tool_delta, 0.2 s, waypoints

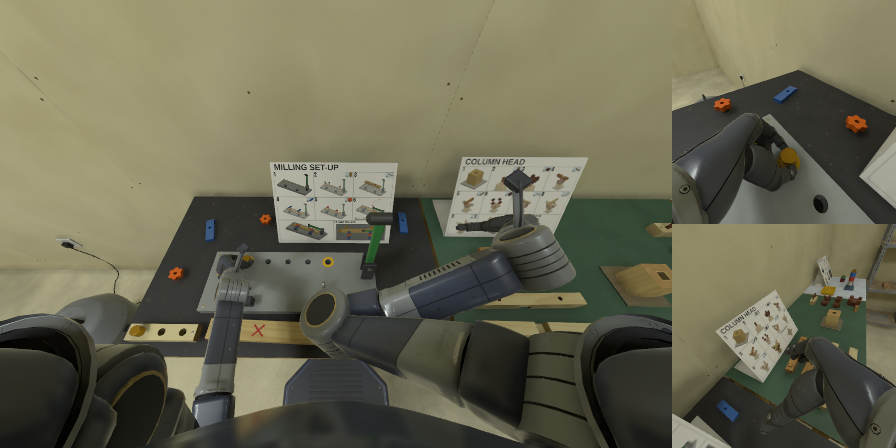R 340 413 295, -11 77 63, 98 0 17, 96, tips 15 -12 123, 21 106 124, 4 106 125, -13 107 122, -28 104 102. L -311 696 345, 20 81 55, 94 0 -35, 12, tips 15 -27 124, 16 -63 126, 7 -45 63, -10 -43 56, -22 -41 51. Base. Head 0 54. Camera 715, 0 81 58, 100 0 0

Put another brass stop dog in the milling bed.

R500500500 L500500500500500500499t500502500i500500500m500500500r500501500l501501501 B500500500
